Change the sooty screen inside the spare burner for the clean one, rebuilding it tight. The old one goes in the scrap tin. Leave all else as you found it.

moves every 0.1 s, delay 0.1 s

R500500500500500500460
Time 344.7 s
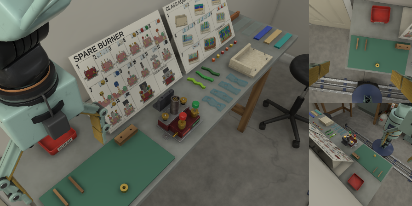C547 R453628317500600500567500574176e539474276

R503500504500500500460
R506501510500500500460
R512503520500500500460
R517505529500500500460
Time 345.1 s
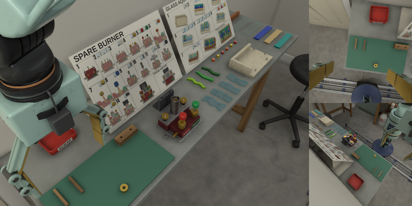C547 R455628320500600500567500574151e540473277

R523506538500500500460
R526508543500500500465
R527509546
R528509547
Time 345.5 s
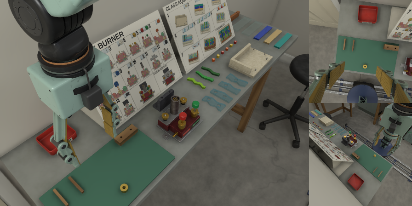C547 R465631337500600499567501574094e543474285

R528509547
R528509546
R528509546
R528509546
